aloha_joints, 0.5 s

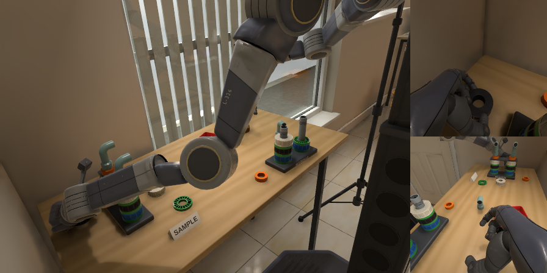R joints 23 56 -80 45 107 -90 -61, 424 -80 113, -60 0 -80, 0 100 0, 43, tips 15 7 119, 15 87 120, 6 43 74, -10 40 66, -22 39 59. L joints 76 38 -49 38 81 -34 -18, 493 577 16, 46 -38 -80, -64 -76 0, 30, tips 15 -15 113, 15 -78 114, 6 -44 69, -10 -40 61, -21 -40 56. Torso joints 656. Base. Camera -208 634 534, 70 -54 -46, -65 -76 -9
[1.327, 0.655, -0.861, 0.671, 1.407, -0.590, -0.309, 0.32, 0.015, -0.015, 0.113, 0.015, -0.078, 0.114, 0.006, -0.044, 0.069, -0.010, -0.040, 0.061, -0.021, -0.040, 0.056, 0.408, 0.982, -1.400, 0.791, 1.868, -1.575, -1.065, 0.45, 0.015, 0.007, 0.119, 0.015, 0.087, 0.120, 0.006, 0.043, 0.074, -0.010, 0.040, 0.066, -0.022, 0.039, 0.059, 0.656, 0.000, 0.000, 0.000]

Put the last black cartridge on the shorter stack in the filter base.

[1.346, 0.653, -0.875, 0.708, 1.373, -0.600, -0.263, 0.16, 0.016, -0.025, 0.111, 0.017, -0.070, 0.112, 0.006, -0.044, 0.064, -0.010, -0.041, 0.057, -0.021, -0.041, 0.053, 0.409, 0.982, -1.400, 0.792, 1.868, -1.575, -1.065, 0.45, 0.015, 0.007, 0.119, 0.015, 0.087, 0.120, 0.006, 0.043, 0.074, -0.010, 0.040, 0.066, -0.021, 0.038, 0.059, 0.656, 0.000, 0.000, 0.000]
